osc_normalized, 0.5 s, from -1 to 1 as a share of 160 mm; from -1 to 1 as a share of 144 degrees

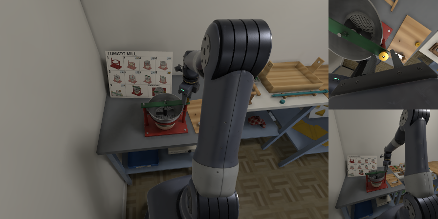R 505 -85 211, 0 0 -100, 67 -74 0, 42. Base. Head -12 51. Camera 16 137 777, 62 -13 -78, -21 -98 0

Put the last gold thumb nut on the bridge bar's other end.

[0.030, -0.102, 0.169, -0.001, -0.001, 0.045, 0.24, 0.000, 0.000, 0.000, 0.000, 0.000]
